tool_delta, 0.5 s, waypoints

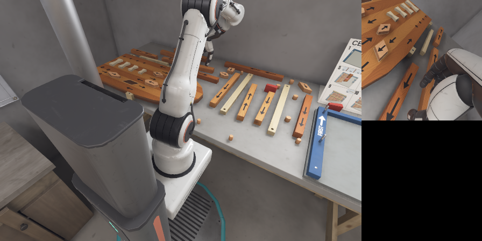R 113 463 993, -1 100 1, -84 -1 54, 35, tips 21 27 176, 21 105 178, 9 62 106, -14 57 93, -31 55 84. Base. Camera 1409, -1 69 73, 100 1 0

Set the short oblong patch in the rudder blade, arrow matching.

R388357514501500497499t500499500i500500500m500500500r500500500l500500500 B500500500
